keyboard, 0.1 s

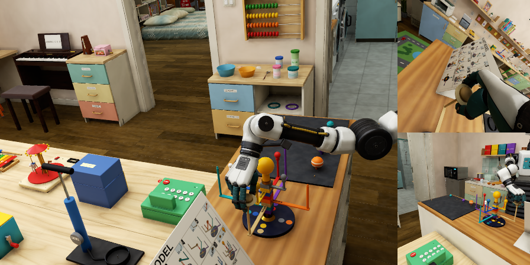R 50 698 854, -3 99 -11, -59 -10 -80, 32, tips 15 21 124, 23 72 125, 6 65 125, -10 43 56, -22 42 51. Base. Camera 894, -6 46 88, 99 13 0

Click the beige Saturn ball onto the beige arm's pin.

> x14 thumb 0 -6 1 index 0 3 1 middle 0 3 2
